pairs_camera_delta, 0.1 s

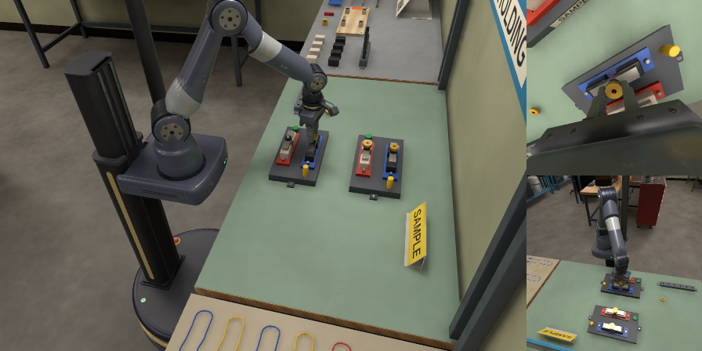R 168 -135 1429, 6 74 67, -47 62 -63, 28. Base. Camera 1816, -6 -74 -67

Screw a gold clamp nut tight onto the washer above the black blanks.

position x=+0 y=-1 z=+0 rotation rx=+2.0 ry=+19.4 rz=+17.9 grip=-11 | base forward=+0 left=+0 turn_left=+0.0
